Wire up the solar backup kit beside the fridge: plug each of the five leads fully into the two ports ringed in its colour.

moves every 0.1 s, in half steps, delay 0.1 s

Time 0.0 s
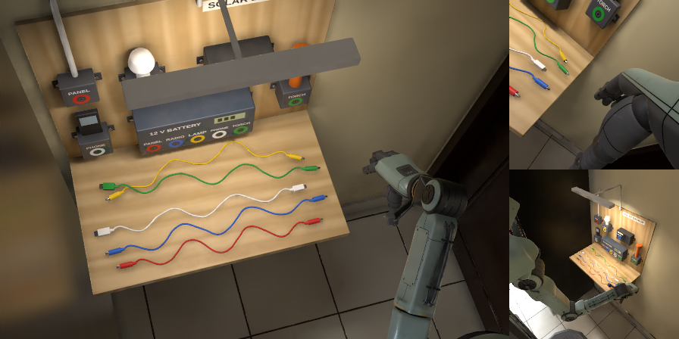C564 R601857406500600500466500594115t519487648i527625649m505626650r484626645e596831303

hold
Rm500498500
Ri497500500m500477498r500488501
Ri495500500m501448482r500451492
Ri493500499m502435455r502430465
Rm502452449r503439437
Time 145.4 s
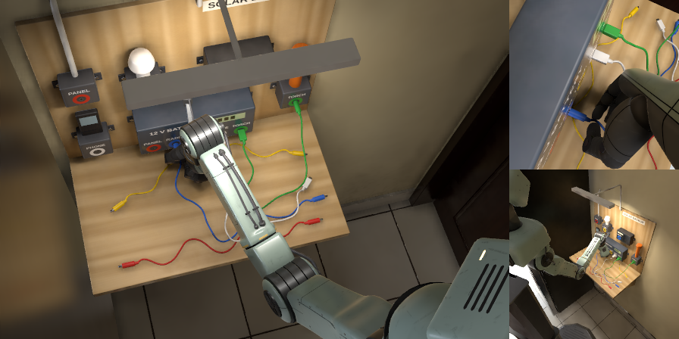C564 R482854421434575511575564515000t522544628i524569631m508552590r486548580e543812336

Rt500501499i500497499
Rt500500501i500501501m500500501r500500501
R498498504
R497498510i500499501
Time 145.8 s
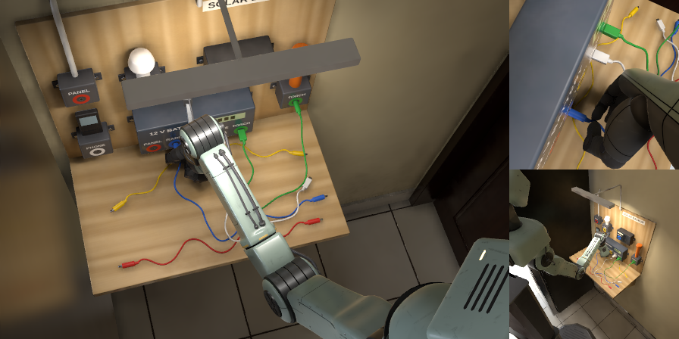C564 R482854421434574511575564515000t522544628i525569631m508552590r487548580e543812336

R497500510t500504500i501495500
R497500508t500505500
R498500506t500499500i501494499
R499500508t501500500i500498499
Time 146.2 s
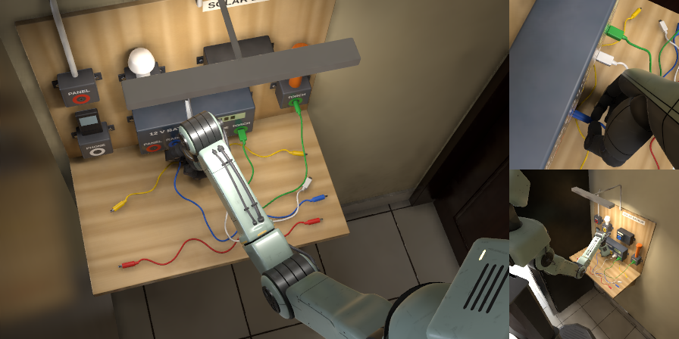C564 R482854423434575511575564515000t521546629i525566632m508552590r487548580e542811338

R497500510t501504498i500495497m500500498r500500499
R495500510i501495496m500500497r500500498
R495500512t502507497i501494496m500500497r500500497
R495498512i501493496m500500497r500501497
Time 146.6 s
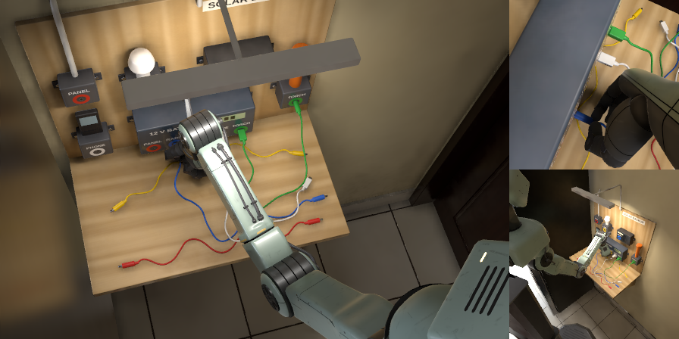C564 R481854424434575510575564514000t520545629i525566631m508552588r487548578e542810338

R497498512t503507497
hold
Rt503508496i502491495m500500499r500500499
hold
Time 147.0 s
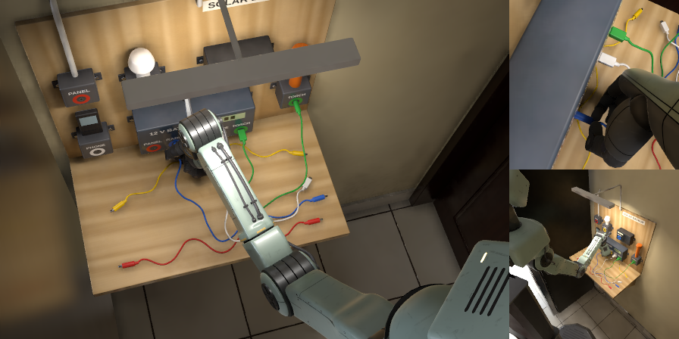C564 R482854424434575511575564514000t520546629i525566631m508552585r486549575e541810339

Rt503509496i502490495m500500498r500500498
R498498506
R498498502t504510495i502490494
R498500502t503505497i501494496m500500501r500500501
Rt503498499i500501498m500500503r500499504
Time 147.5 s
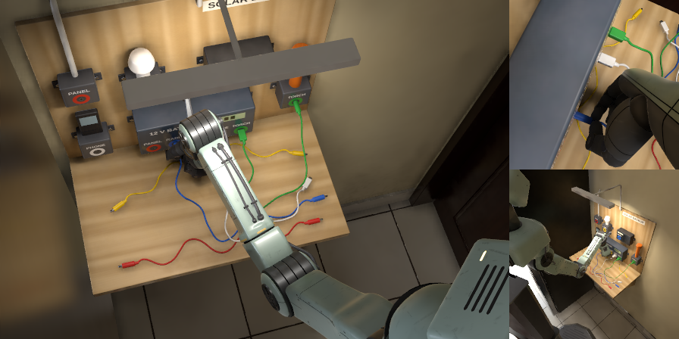C564 R482854424434575511575564514000t520547628i525566631m508552583r486549574e542810338

R498498502t502494500i499506499m500499504r500499505
Rt502493501i499507500m500499504r500499504
Rt502494501i499507500m500500503r500500502
Rt501497501i500503500
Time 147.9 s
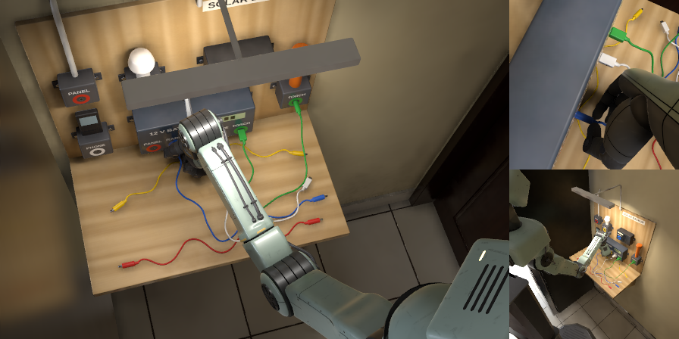C564 R481854424434575511575564515003t522540628i524573631m508552588r487548579e542810338

Rt500499500
R500500498t500501500i500499500
R502500496
R503500492t500498500i500502500
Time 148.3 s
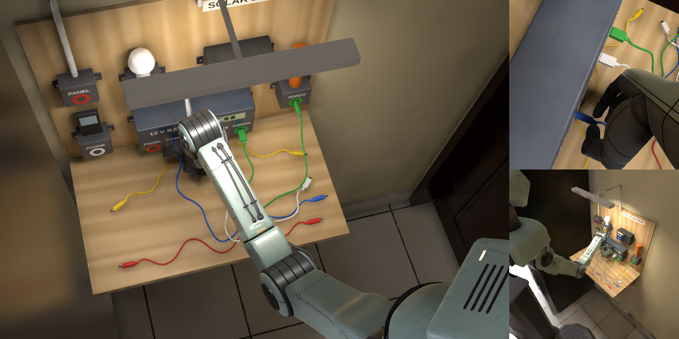C564 R482854424434575511575564515004t523540629i524573630m508552589r487548579e542810338

R505498490t500496500i500504500
R507496485
R513490485i499502500
R517484487
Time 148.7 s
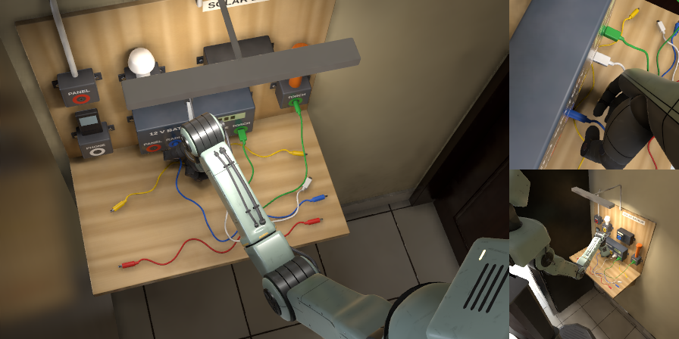C564 R483853421434575511575564515009t522537629i524577630m508552589r487548579e543811336

R519484485t500499500
R517486481
R511490487
hold
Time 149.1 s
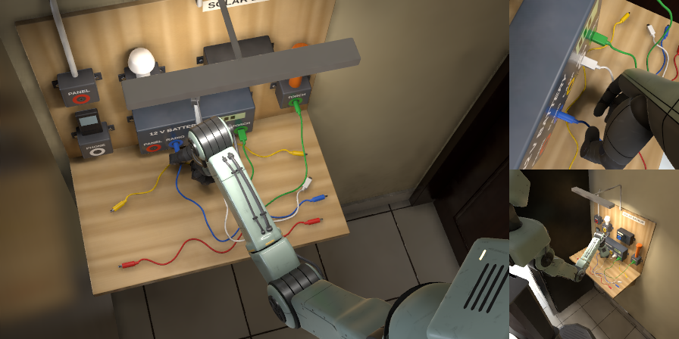C564 R487850418434574511575564515010t522536628i523577630m508552589r487548579e545814334

hold
hold
R503494488508488495500
R506488473516474493500
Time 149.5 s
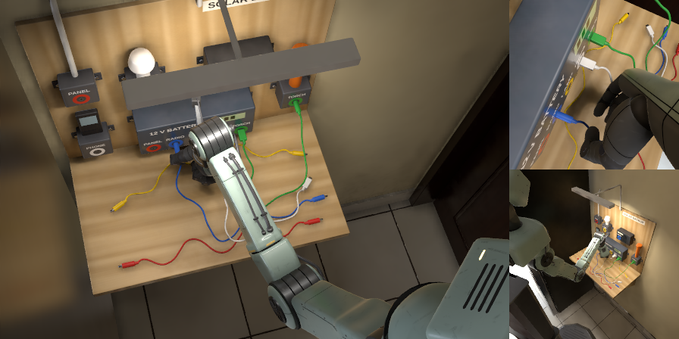C564 R487849417434575510575564516010t522536628i523577630m508552589r487548579e545814333

R503486464521464490500
R499488460523458490500
R493492460524456492500
R487498461522456492500
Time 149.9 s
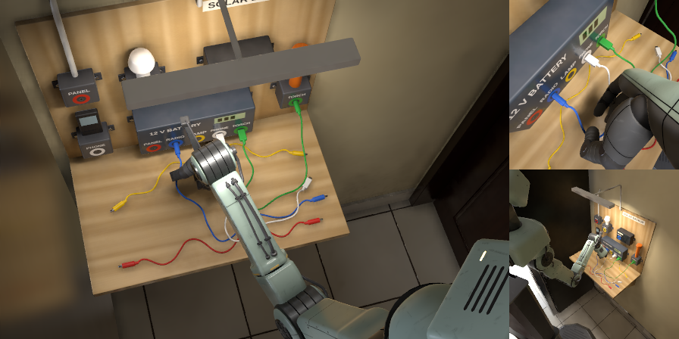C564 R487847408438579503568551552010t522536628i523577630m508552589r487548579e550820322

R483504459522456492500
R479508457522456492500
R475514456520454493500
R471520452520454493500
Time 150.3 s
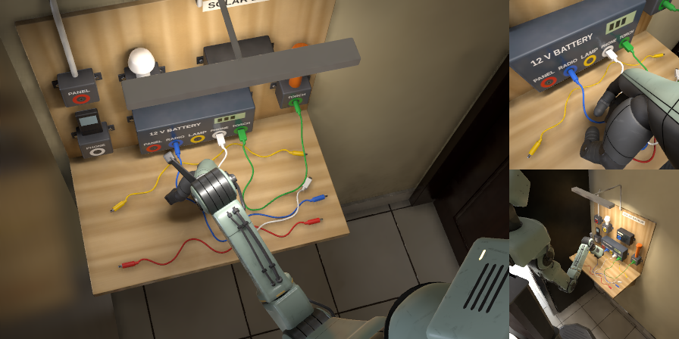C564 R483849398444583495548537580010t522536628i523577630m508552589r487548579e554824312

R466526450519456491500
R464528446519456491500
R462528445521456490500
R460526445521456488500
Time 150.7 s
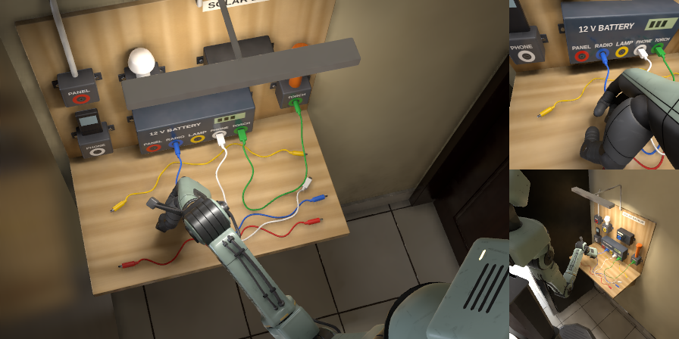C564 R475855386454588491519520596010t522536628i523577630m508552589r487548579e559826304

R458524445521456488500
R458522447521458490500
R462522449521460490500
R467526454519464491500
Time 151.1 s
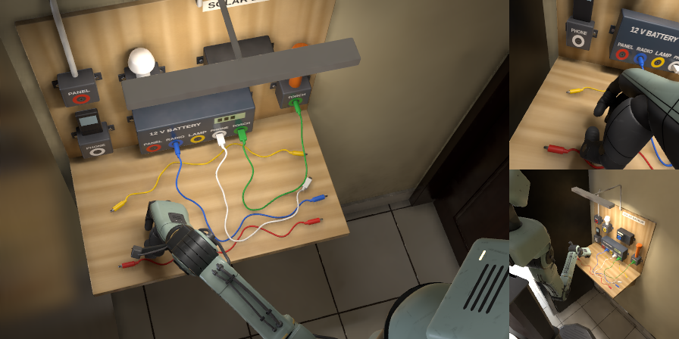C564 R467859376464593493491504600010t522536628i523577630m508552589r487548579e561827300

R475532466516474495500
R484534477510484497500
R493524488504492500500
hold
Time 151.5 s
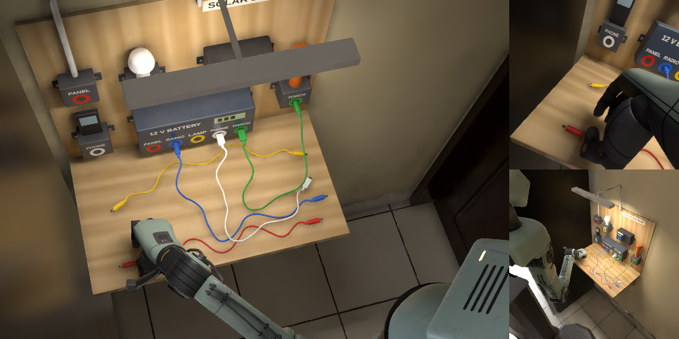C564 R462867369469595497473495596010t522536628i523577630m508552589r487548579e564827296

hold
hold
R496508498500502500500
R490518497500504500500
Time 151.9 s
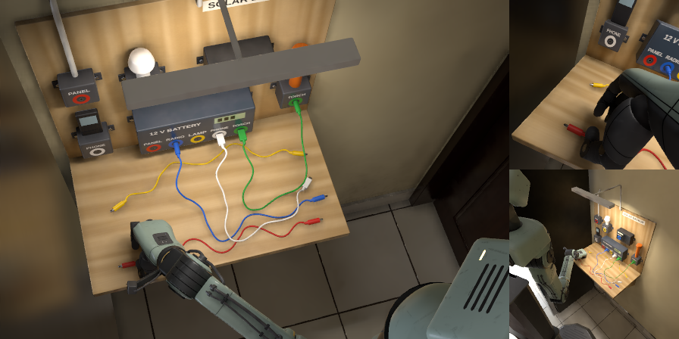C564 R462867369469595497473495596010t522536628i523577630m508552589r487548579e564827296

R486526495500504500500
R486530495500504500500
R490530495500504500500
R494528496
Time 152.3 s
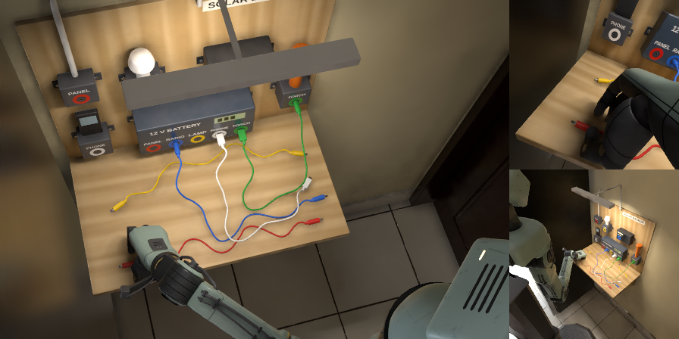C564 R459874368469595498477495597010t522536628i523577630m508552589r487548579e562827296

R498524498
R500514500
R500506500
R500502500
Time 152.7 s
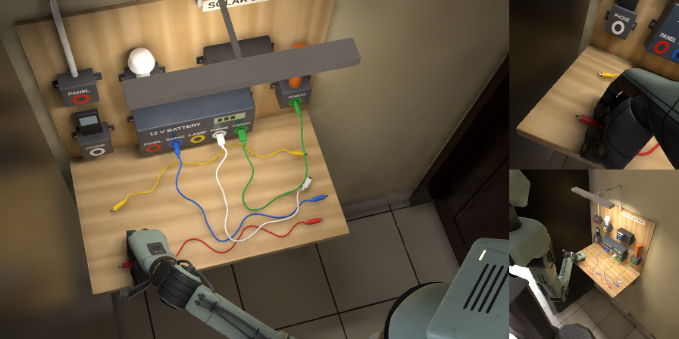C564 R459877368469595498477495597010t522536628i523577630m508552589r487548579e562827297

Rt500502500i500499500
Rt500505500i501495500
hold
Ri501495500
Ri500495500
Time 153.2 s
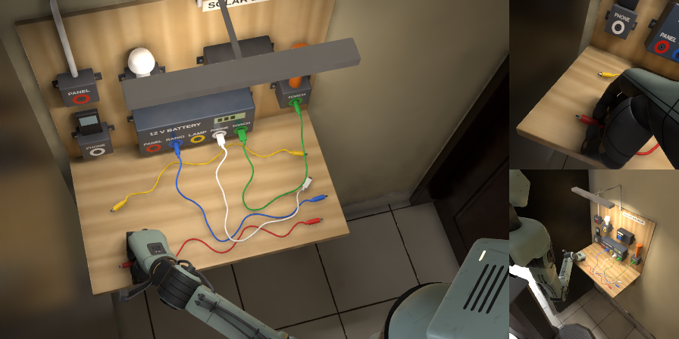C564 R459877367469595498477495597003t523540628i524573630m508552589r487548579e562827297

Ri500495500
Rt499501500i500495500
Rt500503500i501495500
Rt500501500i500499499
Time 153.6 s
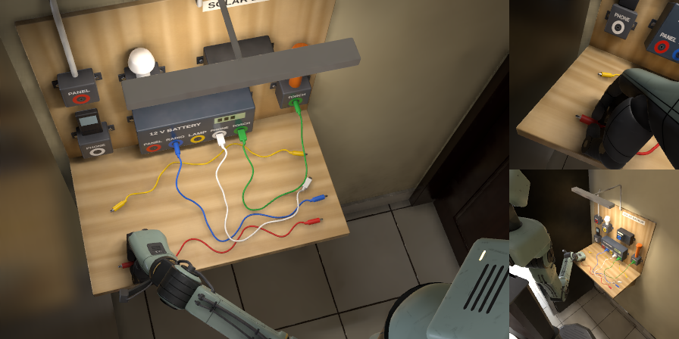C564 R459877367469595498477495597000t522541628i524567631m508552589r487548579e562827297

Rt501504498i501496497m500500498r500500498
Rt501508496i502493495m500500496r500500496
Rt501509495i502492495
Rt501510496i502491496m500500496r500500496
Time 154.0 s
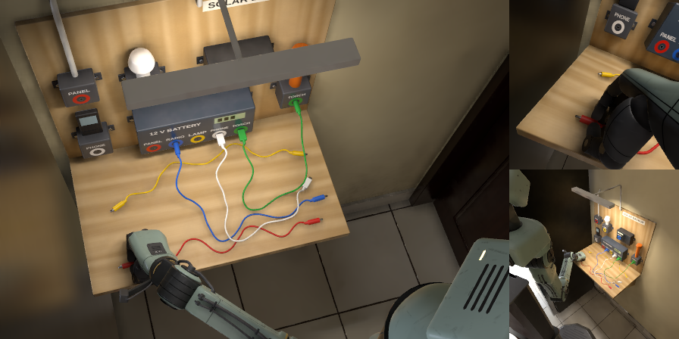C564 R459878367469595498477495597000t523542628i525566630m508552586r487548577e562827297

R500494500t501508497i501492497m500500496r500500497
R500486500t500505498i500495498m500500496r500500497
R500480500t500503499i499496498m500500496r500501497
R500474500m500500496r500501497
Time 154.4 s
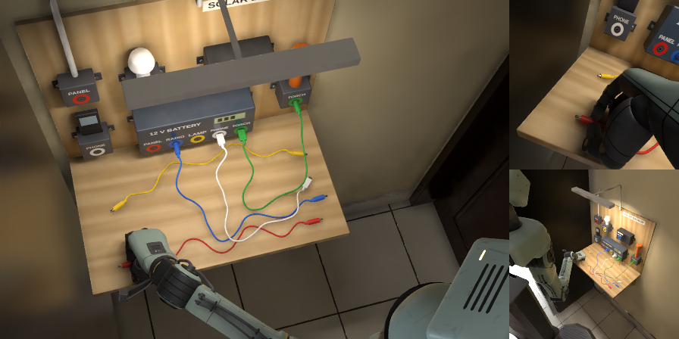C564 R459875367469595498477495597000t523542628i525566631m508552581r487549572e562827296

R500468500r500501497
R500466500t501504498m500501497r500501497
R500478500
R500492500
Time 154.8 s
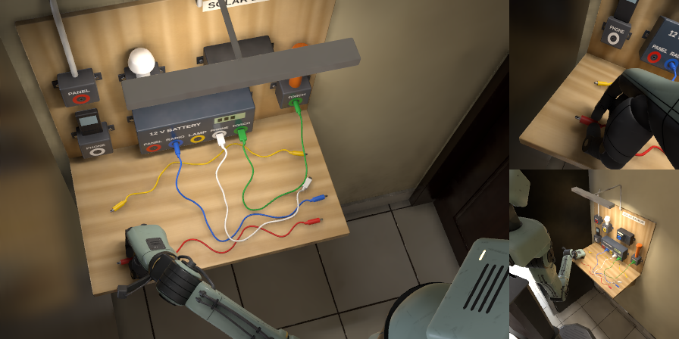C564 R459869367469595498477495597000t523542628i525566631m508553577r486550569e562827297

Rm500501499r500502499
hold
R498496504
R498480528498502502500
R498464554494506504500
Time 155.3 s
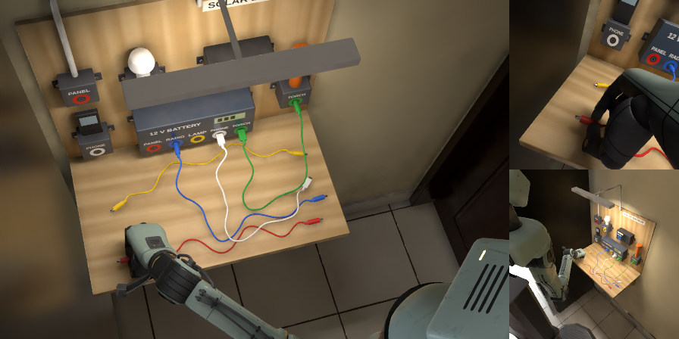C564 R459868368469595498477495597000t523542628i525566631m508554576r486552568e561827297

R501456568487514511500
R507460568479522520500
R511478547476526524500
R514494523472530524500
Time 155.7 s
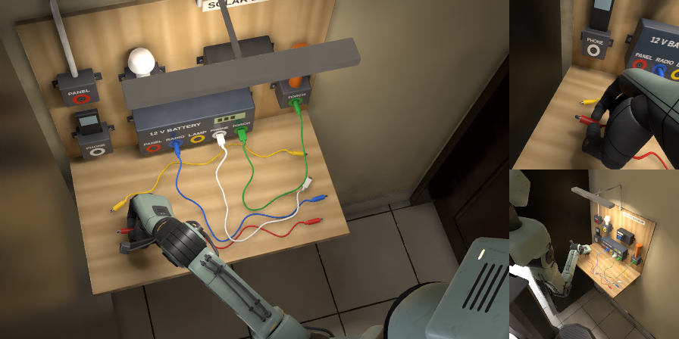C564 R459859383455589490492507599000t523542628i525566631m508554576r486552568e556825304

R517504511468534524500t501505498i501495498
R517506509468534524500
R517504515468532522500t501507497i501494497
R520498523465532521500
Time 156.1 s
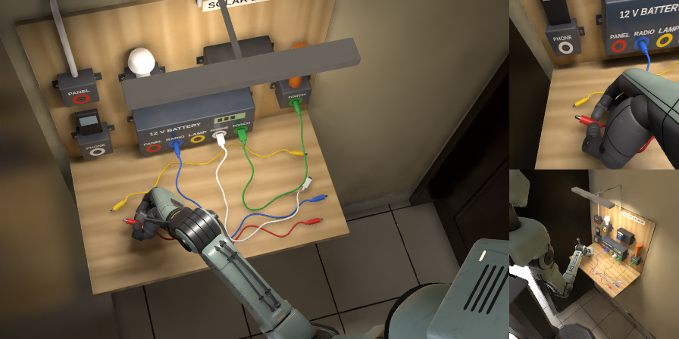C564 R462859385436575483513533594000t523542628i525566631m508554576r486552568e558826305

R520492527465532519500
R520490529463530519500t500505498i501495498
R518490529463530519500
R518494529463530519500
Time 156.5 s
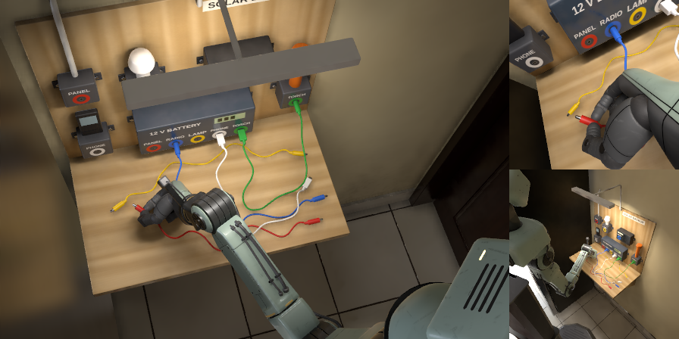C564 R465857391422560481526557578000t523542628i525566631m508554576r486552568e557825309

R516496525463530519500t501506498i501494497
R516496521463530519500t500508497i501493496
R515496517463530519500i502492495
R515496515463530519500t501510496i502490495
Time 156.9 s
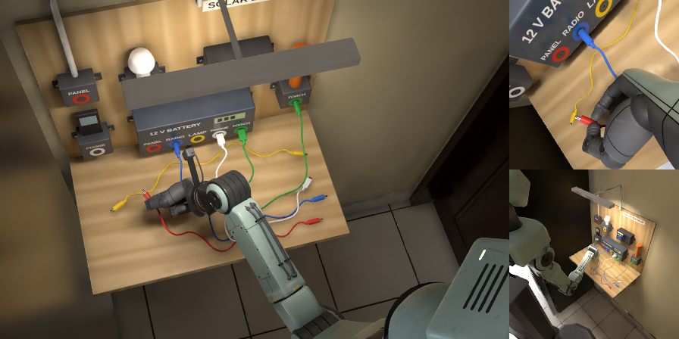C564 R468855396411543486531580551000t522542629i525566631m508554576r486552568e557824313

R517494515463530519500t501511495i502489494
R517492515463530517500t501510496i501490495
R515492519465528517500t501511495i502489494
R510496527467524514500
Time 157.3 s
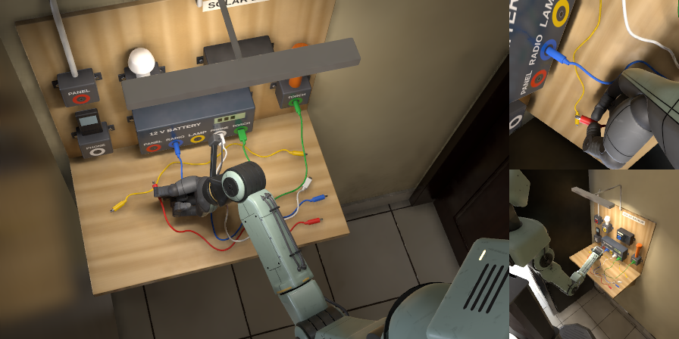C564 R472853400404527499526595518000t522543629i525566632m508554576r486552568e559824316

R505502536475518510500i502488493
R499506538486510507500
R498506524494504504500
R499502508
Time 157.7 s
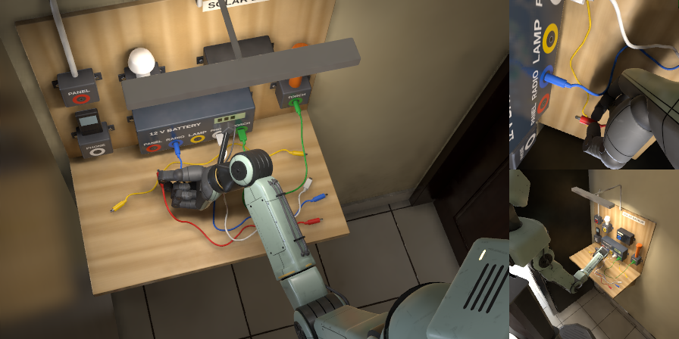C564 R472853408402520506520598499000t522543629i524566632m508554576r486552568e558821323

Rt501510495i502490494
Rt501507497i502493496m500500499r500500499
Rt500505498
hold
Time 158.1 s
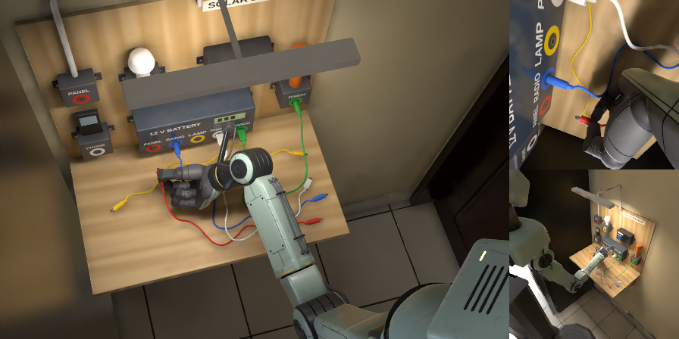C564 R472853408402520507520598500000t522543629i525566632m508554576r486552567e558821323

hold
R497500512498500500500
R494500527
R491498537496500498500t501506497r500500501
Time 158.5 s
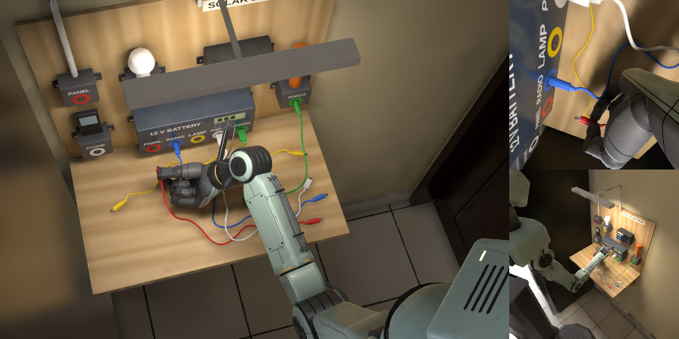C564 R472853411402519506519598499000t522542629i525566632m508554575r486552567e557820326

R491500539496502498500t501507497i501492496
R492500535t501509496i501491495
R494498525i501490494
R495496516500500500500i501491495
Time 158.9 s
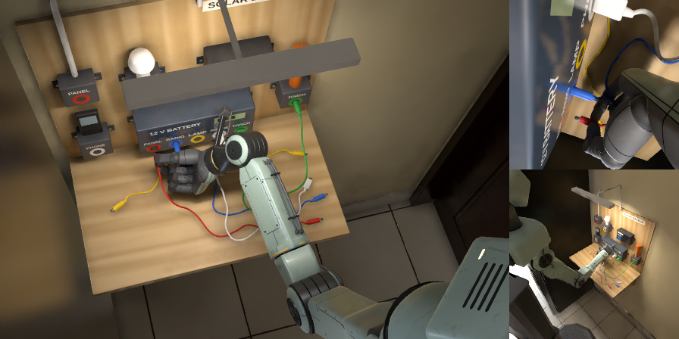C564 R470853419402520507520598497000t522543629i525566632m508554575r486552568e554817333

R497500512t501507497i501492496
R497500512t500506497i501494496r500500499
R497500510
R499500508
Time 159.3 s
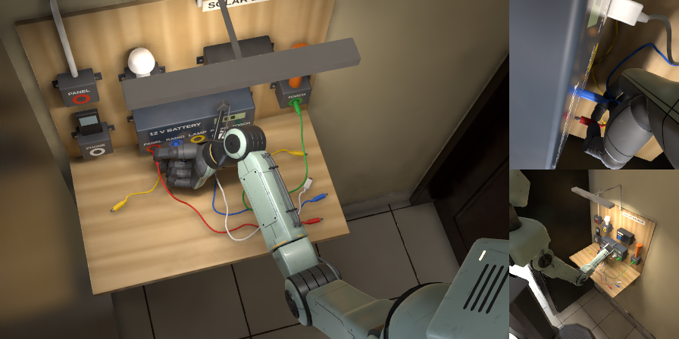C564 R469853421402520507520598496000t522542629i524566632m508554575r486552567e553815335

R498500506i501493496
R498498506t502507497i502492496
Rt502508496i502491495r500500501
Rt502509496i502490495
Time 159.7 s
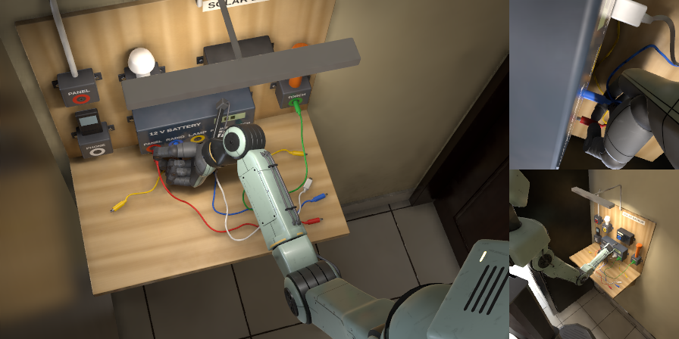C564 R469853422402520507520598496000t522543629i525567632m508554575r486552567e553815336

Rt502510495i502489494
Rt502514493i502486491m500500501
R498500506t504522487i505478485m500500502r500499501
R497500510t505528482i504473479
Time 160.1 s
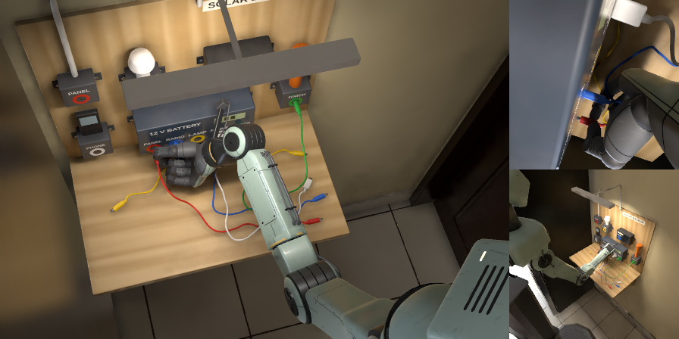C564 R469853422402520507520598496000t521543629i530566632m508554576r486552568e553815336

R497494510i501473479
R497498508t507528482i505472478m500500499r500500499
R497500510r500501499
R497502512t508528482
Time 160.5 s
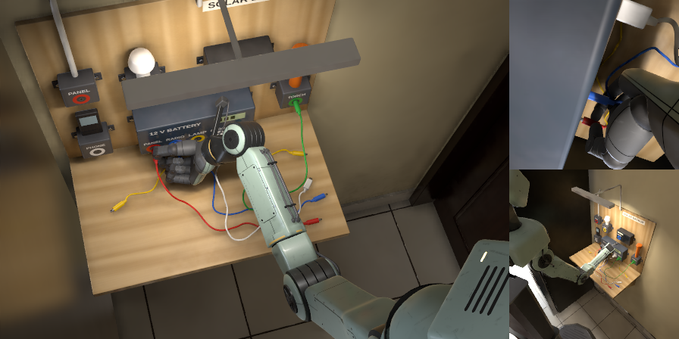C564 R468853423402520507520598496000t519544628i525567633m508554577r487551568e552814337

R497500514
R495500514
R495500512
hold
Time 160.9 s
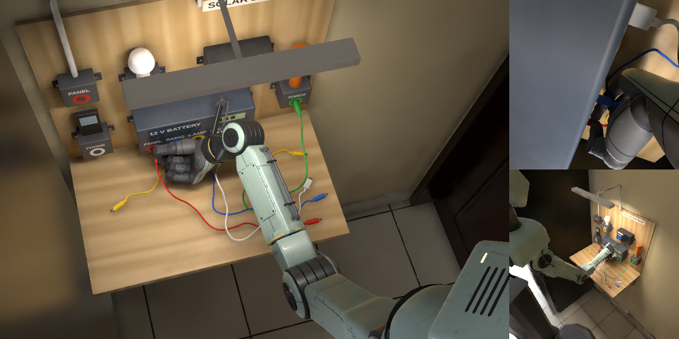C564 R468853424402520507520598496000t518544628i525567633m508554576r486552567e552813338

hold
R498500506
R498500502
R498500500t507521488i505478483m500499503r500499503
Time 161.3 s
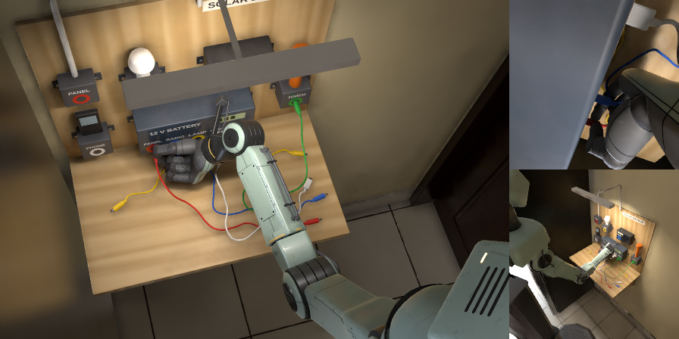C564 R468853424402520507520598496000t519544628i525567633m508554576r486552567e552813338

Rt505507496i502493493m500500507r500497507
Rt504497500i500504497m499499512r500499508
Rt503496501i499506498m499498510r500499507
Rt502495501i498506499m500500506r500499506
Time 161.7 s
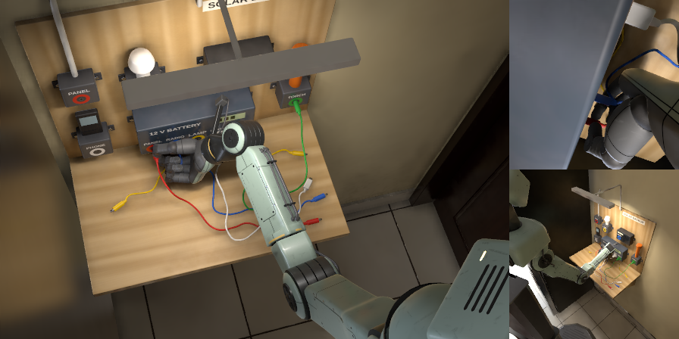C564 R468853424402520507520598496000t522542628i525570630m508552587r487550576e552814338

Rm500500502
Rt500499500i499503499
Rm500500501
R502500496
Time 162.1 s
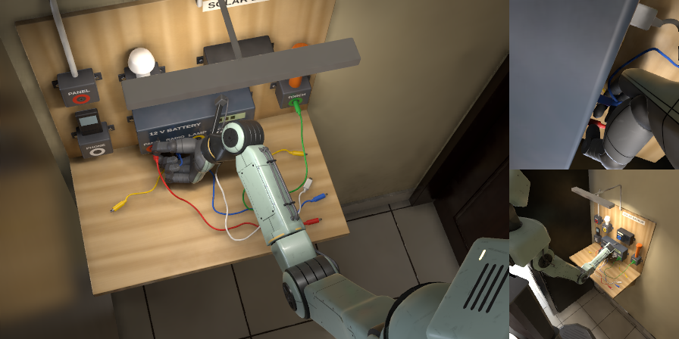C564 R468853424402520507520598496005t522539629i524575630m508553589r487549579e552813338

R503500490t500498500i500502500
R507500483t500496500i500502501
R513498481
R521496480
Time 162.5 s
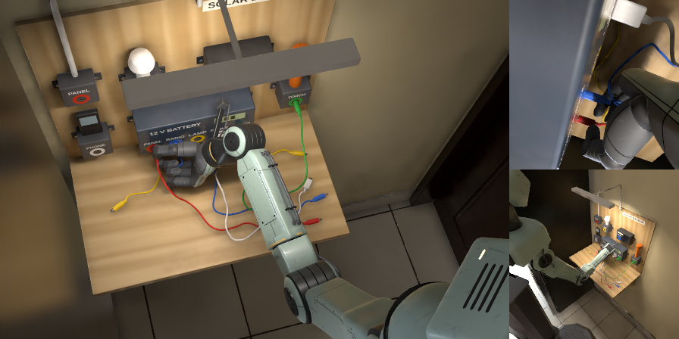C564 R470853421402520507520598496009t522537629i524577630m508553590r487549579e553815335

R527496480
R529496478
R526496476
R515496483
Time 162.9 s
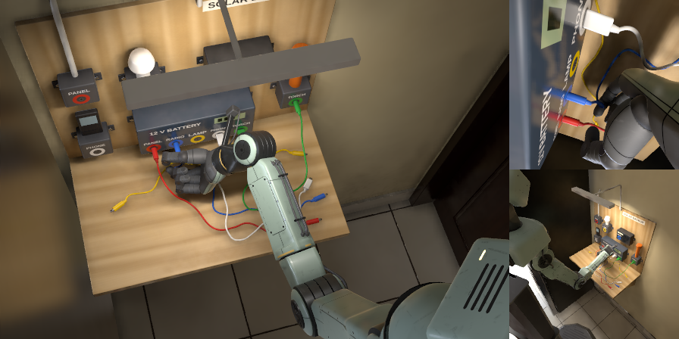C564 R476852416402520507520598496010t522536629i524577631m508553590r487549579e557819329

hold
hold
hold
R484502507504494494500
